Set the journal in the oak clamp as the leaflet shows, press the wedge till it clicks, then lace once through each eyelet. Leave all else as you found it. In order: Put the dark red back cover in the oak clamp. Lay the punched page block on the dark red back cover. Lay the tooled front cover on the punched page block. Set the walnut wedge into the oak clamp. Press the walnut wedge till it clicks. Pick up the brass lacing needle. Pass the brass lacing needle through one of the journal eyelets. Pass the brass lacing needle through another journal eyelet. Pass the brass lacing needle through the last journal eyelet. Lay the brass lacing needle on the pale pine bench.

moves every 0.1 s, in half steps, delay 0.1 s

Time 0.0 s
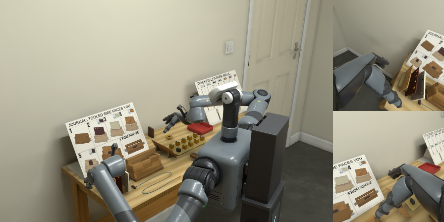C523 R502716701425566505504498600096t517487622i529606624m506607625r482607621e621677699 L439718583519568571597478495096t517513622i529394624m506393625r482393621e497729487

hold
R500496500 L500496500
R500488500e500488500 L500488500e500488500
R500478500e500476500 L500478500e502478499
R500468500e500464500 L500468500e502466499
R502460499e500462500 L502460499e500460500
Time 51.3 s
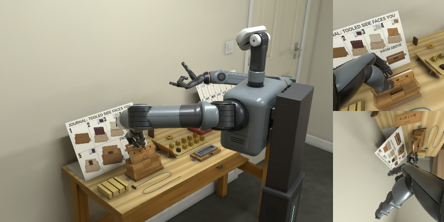C523 R516649721418449526443576468071t517487622i529605623m506543575r487540567e655662714 L471726670534592519569489429016t516470624i525437625m506437625r487459566e478641563

R514538624362538562500e476588472
R521582626363544558500e471588467
R524622610368548554500e466582465
R525660586372552547500e463574463
R521676552380554540500e458566465
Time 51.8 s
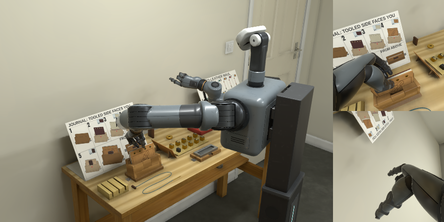C523 R523671755466499594409476467071t517487622i529605623m506543575r487540567e649684707 L471726670534592519569489429016t516470624i525437625m506437625r487459566e478641563

R507664517391550534500e450556474
R487626485408546533500e439544486
R468584466421542529500e428530498
R460558454433538526500e425520503
R460546446441534519500e430514503
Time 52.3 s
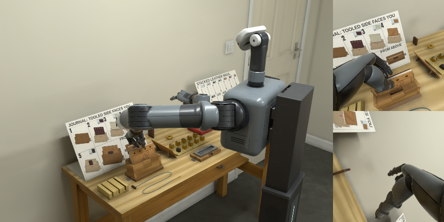C523 R521707754491571569425450542071t517487622i529605623m506543575r487540567e634698701 L471726670534592519569489429016t516470624i525437625m506437625r487459566e478642563

R463538442450528514500e435510502
R469530443459524509500e444506501
R475526449466520505500e452502501
R480518456473516502500e460500500
R487512464481512500500e471500501
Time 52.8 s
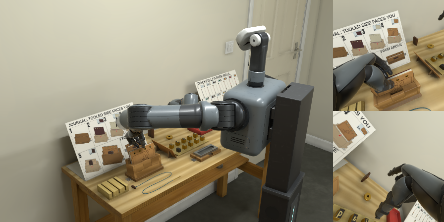C523 R512718738496593537444467576071t517487622i529605624m506543575r487540567e618700702 L471726669534592519569489429016t516470624i525437625m506437625r487459566e478641563

R492508475487508500500e479500500
R496504487492504501500e489500499
R499500496
hold
hold
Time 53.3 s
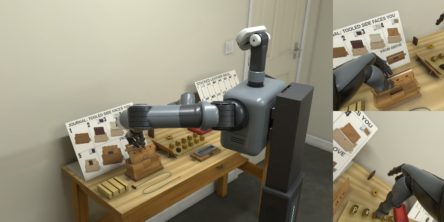C523 R511719733497596529448474582071t517487622i529605624m506543575r487540567e613700702 L471726670534592519569489429016t516470624i525437625m506437625r487459566e478641563

R488504514t500501500i500497501 L497482503
R474512529t500506502i499488502 L494466500500498500500
R458518545t500512502i498484501 L489468478500488500500
R447522559499500503500t500514501i499487500 L487478452500476500500
R439524567497500505500t500511500i500497500 L484486436500468500500
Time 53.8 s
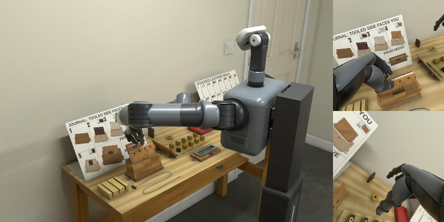C523 R504722741497596529449474582055t517496624i528591625m506543575r487540567e608699703 L469721667532592521574489433016t516470624i525437625m506437625r487459566e479638561

R436526570t500501500i500499500 L484492430500466500500
R435528573499498504500t500508501i499488500m500500498r500500499e438472511 L485498425499466498500
R438532568497498505500t500503500i500498500m500501500r500499500 L483498428499466498500
R455544550t500506500i500495500r500500499 L483500428499464498500
R472556532t500499499i501505500m500500501r500500501 L485498427500464500500e520484450
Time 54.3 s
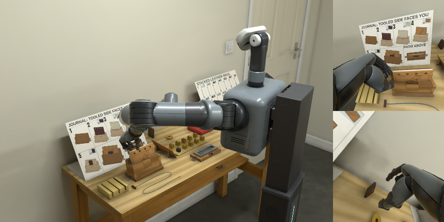C523 R487731760495596526449475582041t517506624i527584625m506544574r487540567e592693705 L464719648524592531591489461016t516470624i525437625m506437625r487459566e482631547

R488550514 L488496428498466501500e520484456
R497534503 L486496429498466501500e522488455
R502520499 L488498435500470500500e521492462
R502508499 L489500445499474498500
L492500461499480498500
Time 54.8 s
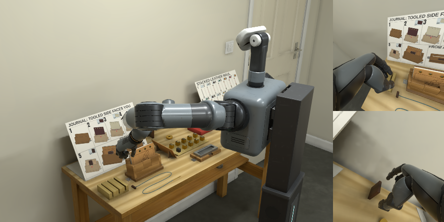C523 R485741763494596526449474582044t517505624i527587625m506544575r487540567e586692703 L460719631514592537599489488016t516470624i525437625m506437625r487459566e487627534

L497500476498488501500
L498500488
hold
hold
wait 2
R492510507
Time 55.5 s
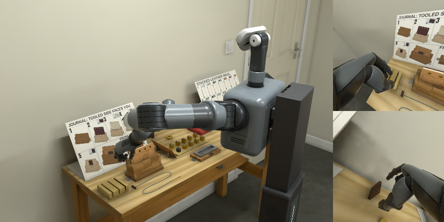C523 R485741763494596526449474582044t517505624i527587625m506544575r487540567e586692703 L458719624511592537599489498016t516470624i525437625m506437625r487459566e489627530

R483520514500502500500
R475528520
R470532524500502500500
R478534517
R492532507
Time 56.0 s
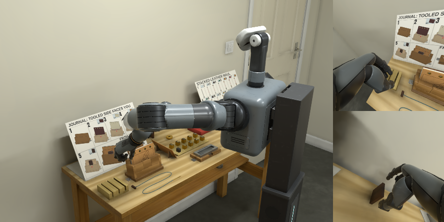C523 R480747767495596526450475583044t517505623i527587625m506544575r487540567e577689700 L458718624511592537599489498016t516470624i525437625m506437625r487459566e489627530

R499528503
R500520500
R500512500
hold
hold
